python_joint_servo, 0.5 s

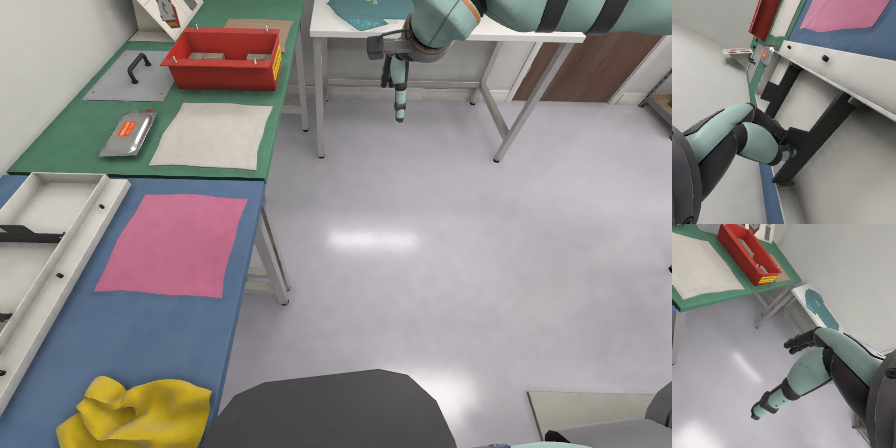R joints 109 63 -92 103 -126 76 -131, 555 -152 294, 0 0 -100, 100 0 0, 81, tips 13 -10 103, 18 89 104, 3 89 105. L joints -13 53 31 91 80 -66 -16, 353 642 65, 7 26 -96, -99 11 -5, 0, tips 12 -33 104, 17 -44 106, 3 -46 105. Torso joints 279. Base. Camera 113 -5 577, 57 -7 -82, -11 -99 1
right.servo_j([1.899, 1.092, -1.607, 1.797, -2.202, 1.325, -2.291])
right.gripper.move(0.081)
right.move_thumb(0.013, -0.010, 0.103)
right.move_index(0.018, 0.089, 0.104)
right.move_middle(0.003, 0.089, 0.105)
left.servo_j([-0.230, 0.918, 0.547, 1.584, 1.404, -1.161, -0.285])
left.gripper.move(0.000)
left.move_thumb(0.012, -0.033, 0.104)
left.move_index(0.017, -0.044, 0.106)
left.move_middle(0.003, -0.046, 0.105)
torso.move(0.279)
base.move(0.000, 0.000, 0.000)

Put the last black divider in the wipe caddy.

right.servo_j([1.900, 1.087, -1.608, 1.791, -2.202, 1.327, -2.292])
left.servo_j([-0.208, 0.908, 0.530, 1.531, 1.420, -1.145, -0.329])
left.move_thumb(0.015, -0.055, 0.095)
left.move_index(0.016, -0.029, 0.098)
left.move_middle(0.004, -0.040, 0.102)
